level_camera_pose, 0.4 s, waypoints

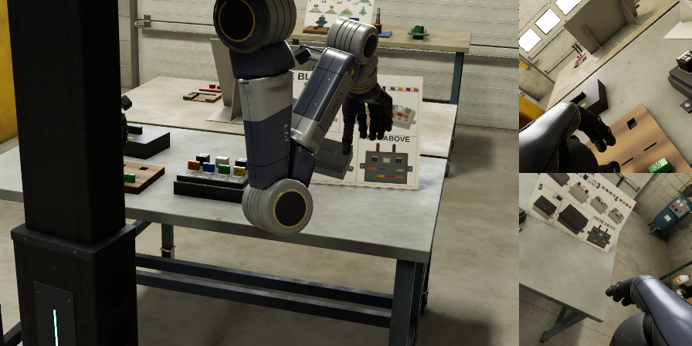R 197 417 1352, 0 100 0, 44 0 90, 96, tips 15 -12 123, 21 106 124, 4 106 125, -13 107 122, -28 104 102. L -339 579 1767, 5 98 17, -28 18 -94, 18, tips 15 -30 125, 24 -63 126, 6 -63 125, -10 -41 65, -21 -39 59. Base. Camera 680, 1 34 94, 100 -3 0
R549604588500600500544500590096t500500500i500500500m500500500r500500500l500500500 L415645692505598517472518406018t500500500i500500500m500500500r500500500l500500500 B500500500

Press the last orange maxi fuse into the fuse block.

L400652692505598518472519406018r500500501
